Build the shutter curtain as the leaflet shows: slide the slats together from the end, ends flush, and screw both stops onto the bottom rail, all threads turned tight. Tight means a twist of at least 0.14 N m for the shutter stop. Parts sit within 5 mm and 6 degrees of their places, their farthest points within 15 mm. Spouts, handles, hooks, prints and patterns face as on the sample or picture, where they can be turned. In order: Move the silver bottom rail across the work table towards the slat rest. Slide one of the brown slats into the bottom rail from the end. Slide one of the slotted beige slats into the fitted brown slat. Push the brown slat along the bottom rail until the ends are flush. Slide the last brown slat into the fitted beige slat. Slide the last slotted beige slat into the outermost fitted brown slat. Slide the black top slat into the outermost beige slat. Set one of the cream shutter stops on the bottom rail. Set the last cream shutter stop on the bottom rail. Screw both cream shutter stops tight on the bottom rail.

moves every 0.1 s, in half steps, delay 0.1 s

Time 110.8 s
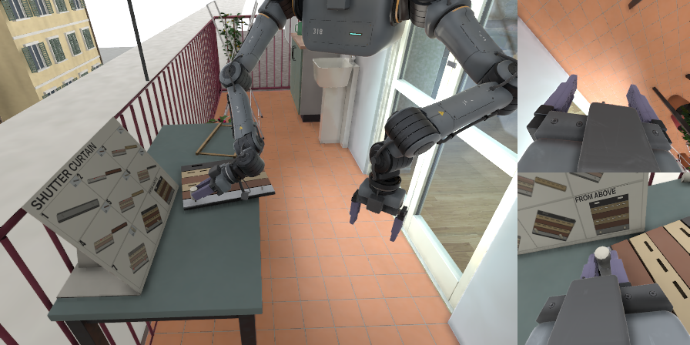C533 R441644447414551498498500600026e475573525 L568634391500600500421500562094e634551415

R501510498
R500514500
R502518501
R504520505
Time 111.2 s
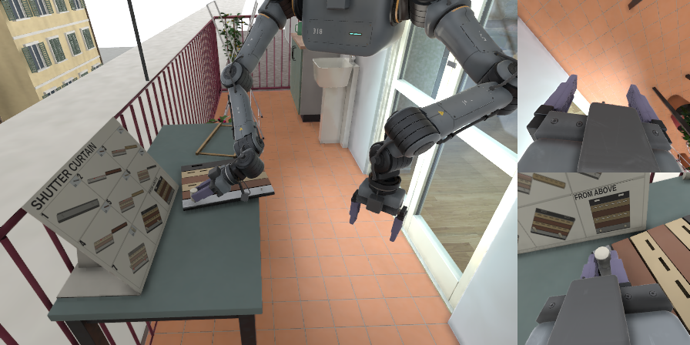C533 R441645447414551499498500600026e477573524 L567634391500600500421500562094e634551415

hold
hold
hold
R502500501500500500500
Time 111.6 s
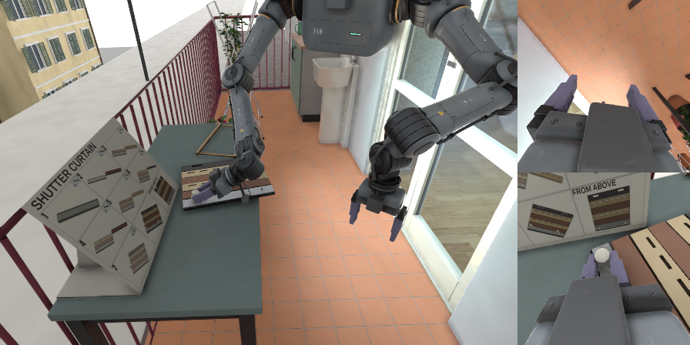C533 R441647447414552499498500600026e477573524 L567634391500600500421500562094e634551415

hold
hold
hold
R500500500500500500520
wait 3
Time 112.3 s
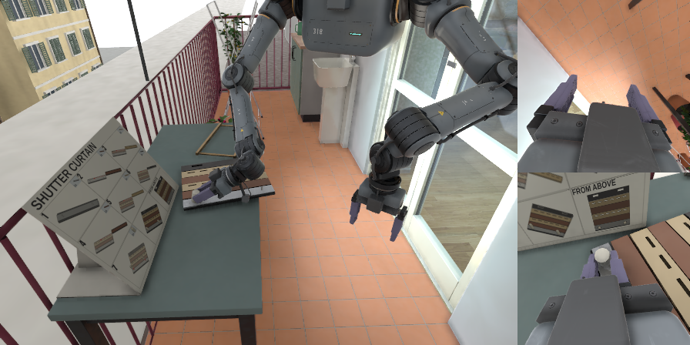C533 R441647447414552499498500600026e477573524 L568634391500600500421500562094e634551415

hold
hold
hold
R502488501
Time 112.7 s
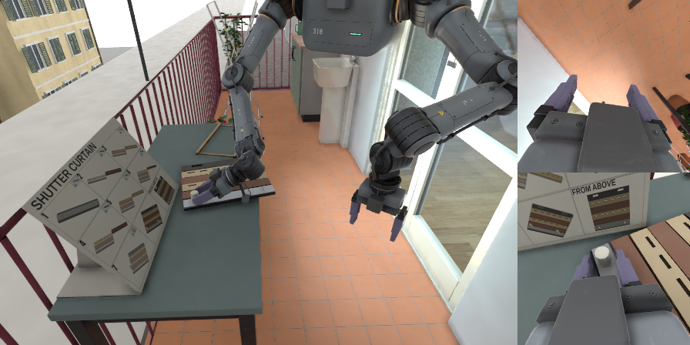C533 R441647447414552499498500600046e477573524 L568634391500600500421500562094e634551415

R503474502501500498500
R500452512
R497436526500502496500
R484452557500506491500
